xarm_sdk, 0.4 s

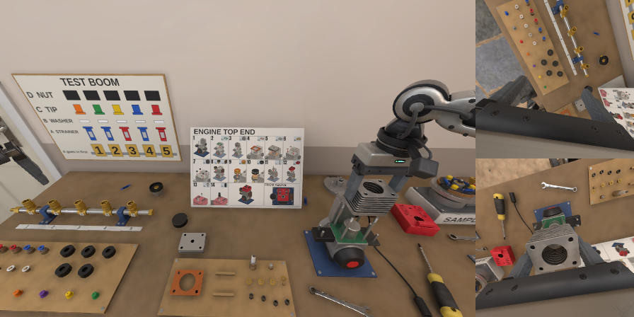R 375 -355 245, -1 0 -100, 18 98 0, 76. L 410 361 312, 27 11 -96, 66 -75 10, 110. Base. Camera 128 -14 539, 82 -13 -55, -16 -99 0
right.set_servo_cartesian([374.5, -354.6, 244.8, 180.0, -0.3, 169.4])
right.set_gripper_position(586)
left.set_servo_cartesian([410.2, 361.3, 311.5, 173.8, -16.1, 43.2])
left.set_gripper_position(850)
base.move(0.0, 0.0, 0.0)

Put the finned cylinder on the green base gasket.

right.set_servo_cartesian([373.5, -353.3, 230.6, 180.4, -0.3, 169.9])
right.set_gripper_position(494)
left.set_servo_cartesian([410.0, 361.4, 311.6, 173.8, -16.1, 43.2])
base.move(-0.2, 0.0, 0.0)
